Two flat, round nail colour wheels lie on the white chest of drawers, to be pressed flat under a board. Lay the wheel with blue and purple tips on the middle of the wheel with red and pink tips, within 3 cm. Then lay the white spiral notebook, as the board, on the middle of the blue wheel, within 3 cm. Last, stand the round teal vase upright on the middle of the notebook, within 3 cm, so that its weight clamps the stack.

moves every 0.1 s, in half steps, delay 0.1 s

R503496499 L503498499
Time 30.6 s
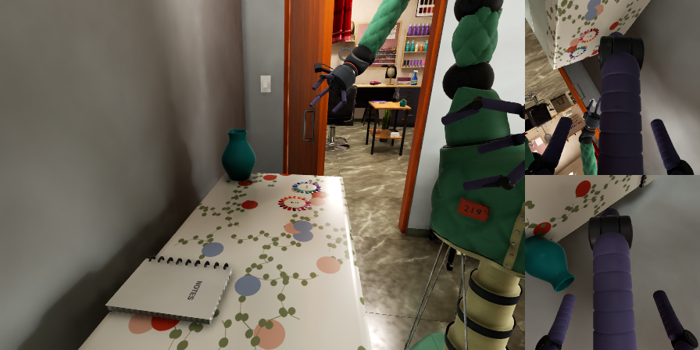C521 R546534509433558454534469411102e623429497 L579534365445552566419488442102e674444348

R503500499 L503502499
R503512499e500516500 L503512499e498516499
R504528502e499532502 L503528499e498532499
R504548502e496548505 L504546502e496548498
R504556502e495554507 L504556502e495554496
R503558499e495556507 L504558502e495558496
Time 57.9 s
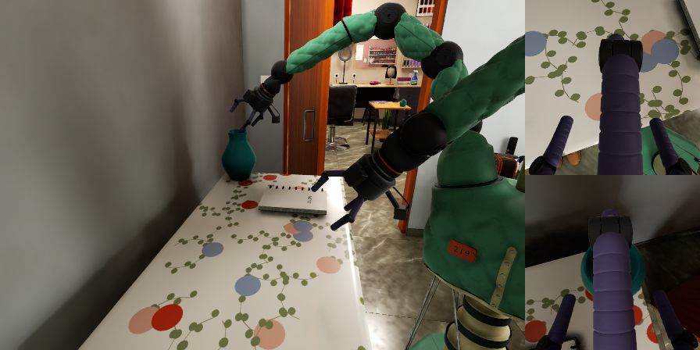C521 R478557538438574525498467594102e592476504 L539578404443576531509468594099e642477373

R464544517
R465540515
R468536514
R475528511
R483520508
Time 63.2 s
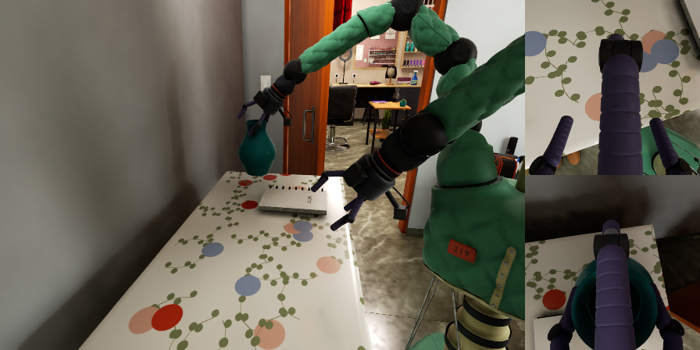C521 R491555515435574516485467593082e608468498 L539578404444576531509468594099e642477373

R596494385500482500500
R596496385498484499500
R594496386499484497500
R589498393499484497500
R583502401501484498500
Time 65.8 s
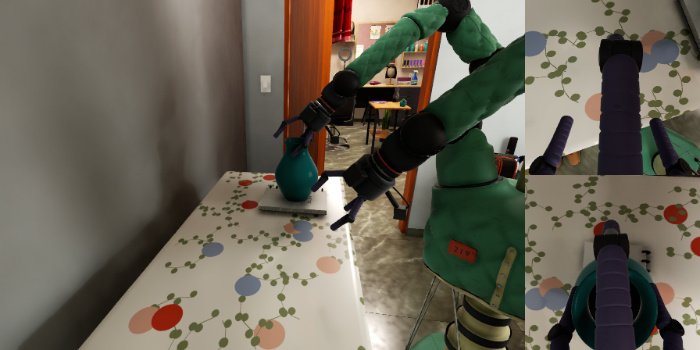C521 R519562479433574504468466588082e633471493 L539578404443576531509468594099e642478373

hold
hold
hold
hold
hold
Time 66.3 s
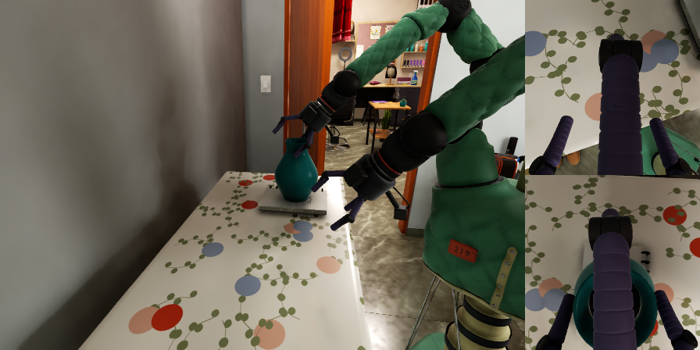C521 R519562479433574504468466588102e633471493 L539578404443576531509468594099e642478373

R506496501
R511490500
R518482499
R529468498
R543452497
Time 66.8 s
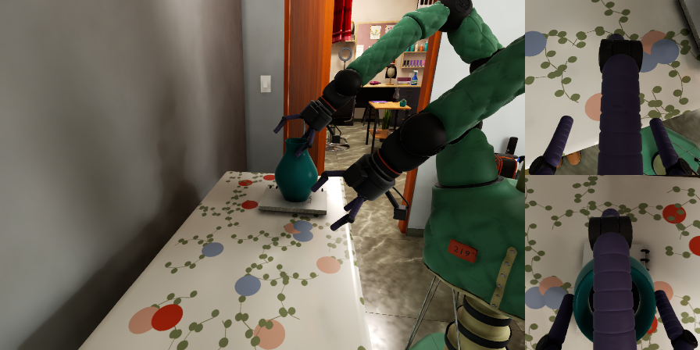C521 R521560479433574504468466589102e635470494 L539578404443576531509468594099e642478373

R558436497
R570424496
R579414495
R579412493
R570424496
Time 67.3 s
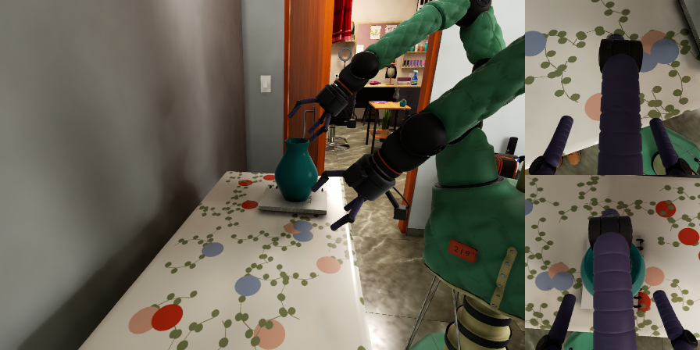C521 R534546478433574504468466588102e652467499 L539578404443576531509468594099e642478373

R554442497
R534464497
hold
hold
hold
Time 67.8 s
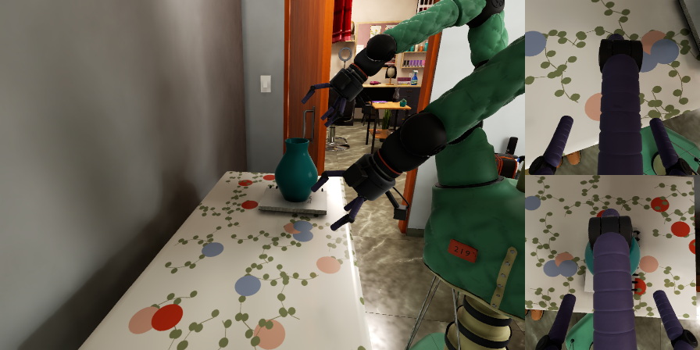C521 R540539478433574504468466588102e660467502 L539578404443576531509468594099e642478373

hold
hold
hold
hold
hold
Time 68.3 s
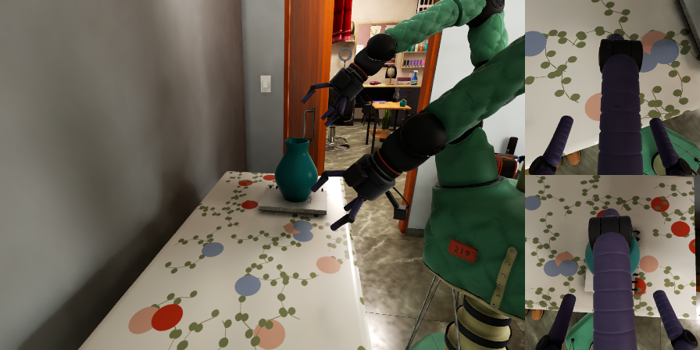C521 R540539478433574504468466588102e660467502 L539578404443576531509468594099e642478373

hold
hold
hold
hold
hold
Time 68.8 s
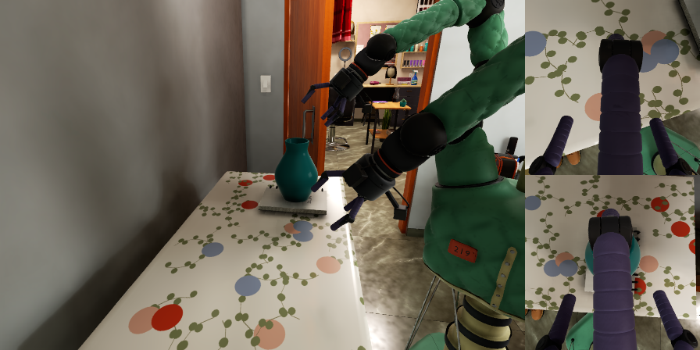C521 R540539478433574504468466588102e660467502 L539578404443576531509468594099e642478373

done
